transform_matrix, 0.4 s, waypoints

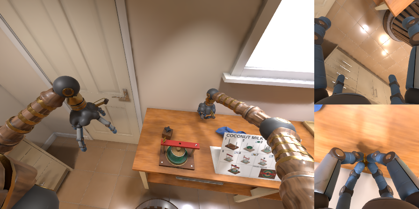R 842 -328 913, 8 -6 -99, 53 85 0, 17, tips 0 -21 177, 14 0 177, 1 15 177, -18 -2 178. L 445 386 1194, 0 0 -100, 0 -100 0, 195, tips 0 110 179, 110 0 179, 0 -110 179, -110 0 179. Base. Camera 119 10 1749, 70 8 -71, 11 -99 0
right matrix: -0.843 0.531 0.085 0.842 0.528 0.848 -0.055 -0.328 -0.101 -0.002 -0.995 0.913; gripper: 0.017; thumb: 0.000 -0.021 0.177; index: 0.014 0.000 0.177; middle: 0.001 0.015 0.177; ring: -0.018 -0.002 0.178
left matrix: 1.000 0.000 -0.003 0.445 0.000 -1.000 -0.003 0.386 -0.003 0.003 -1.000 1.194; gripper: 0.195; thumb: 0.000 0.110 0.179; index: 0.110 0.000 0.179; middle: 0.000 -0.110 0.179; ring: -0.110 0.000 0.179
base: 0.000 0.000 0.000

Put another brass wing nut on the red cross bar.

right matrix: -0.791 0.607 0.071 0.765 0.605 0.794 -0.055 -0.298 -0.090 0.000 -0.996 0.979; gripper: 0.001; thumb: 0.000 -0.017 0.175; index: 0.000 0.000 0.169; middle: 0.000 0.003 0.171; ring: -0.005 0.004 0.171
left matrix: 1.000 0.000 -0.001 0.444 0.000 -1.000 -0.001 0.385 -0.001 0.001 -1.000 1.194
